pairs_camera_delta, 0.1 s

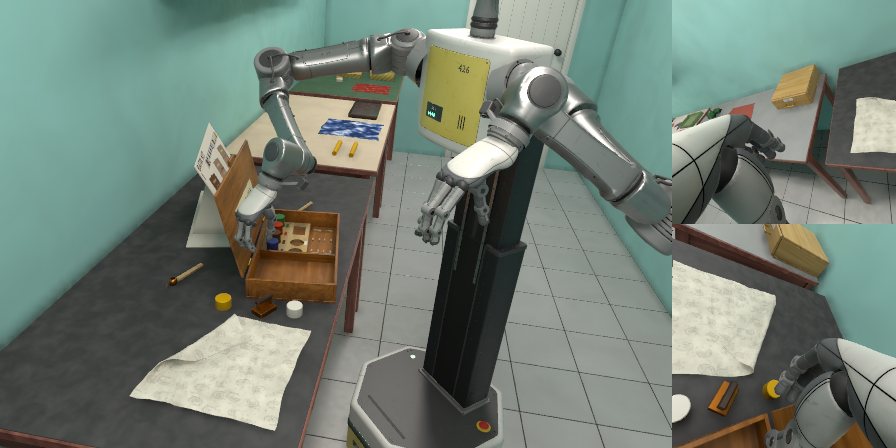R -197 44 1372, 4 80 60, -75 42 -51, 39, tips 14 23 134, 26 78 136, 7 78 136, -11 43 71. L 191 -1 859, -6 88 46, 86 -19 48, 104, tips 9 10 133, 25 -112 135, 7 -113 135, -11 -113 131. Base. Camera 868, 6 -89 -46

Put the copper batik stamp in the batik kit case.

R: position x=+3 y=+10 z=-10 rotation rx=-0.8 ry=+7.8 rz=+4.5 thumb thumb_x=+0 thumb_y=+0 thumb_z=+0 index index_x=+0 index_y=-1 index_z=+0 ring ring_x=+0 ring_y=+0 ring_z=+0 | L: position x=+0 y=+0 z=+0 rotation rx=-0.1 ry=+0.0 rz=+0.0 | base forward=+0 left=+0 turn_left=+0.0
